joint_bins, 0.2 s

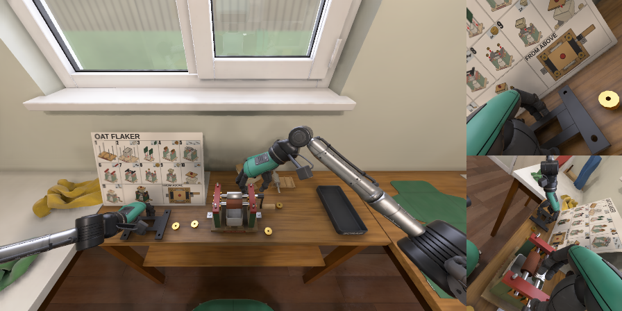R joints 43 37 -41 107 80 -83 -41, 419 -66 171, 0 0 -100, 0 100 0, 37, tips 15 21 124, 23 73 125, 6 73 125, -10 41 66, -22 39 60. L joints 43 85 -83 122 13 -38 79, 377 319 21, 3 -1 -100, -100 0 -3, 48, tips 15 -15 124, 24 -78 125, 6 -79 125, -10 -43 56, -22 -42 51. Torso joints 320. Head 0 38. Camera 110 0 584, 75 0 -66, 0 -100 0

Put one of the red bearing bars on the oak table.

124 128 126 126 125 132 124 97 128 128 128 128 128 128 128 128 128 128 128 128 128 128 128 128 128 128 128 128 128 128 90 128 128 128 128 128 128 128 128 128 128 128 128 128 128 128 128 128 128
